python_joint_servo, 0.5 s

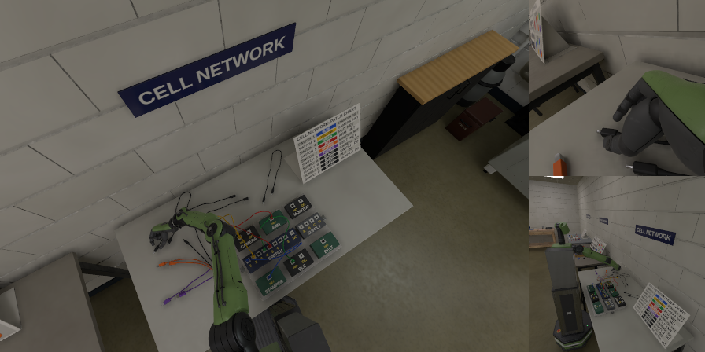R joints -32 66 52 40 129, 337 -619 877, 53 55 -64, 72 -70 -1, 14, tips 15 26 125, 16 67 126, 6 44 74, -10 40 66. Torso joints 760. Base. Camera -36 -242 2116, -18 -38 -91, -92 38 2
arm.servo_j([-0.554, 1.147, 0.902, 0.692, 2.247])
arm.gripper.move(0.014)
arm.move_thumb(0.015, 0.026, 0.125)
arm.move_index(0.016, 0.067, 0.126)
arm.move_middle(0.006, 0.044, 0.074)
arm.move_ring(-0.010, 0.040, 0.066)
torso.move(0.760)
base.move(0.000, 0.000, 0.000)

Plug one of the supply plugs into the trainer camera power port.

arm.servo_j([-0.538, 1.115, 0.939, 0.608, 2.225])
arm.move_index(0.015, 0.067, 0.126)
arm.move_ring(-0.010, 0.040, 0.065)
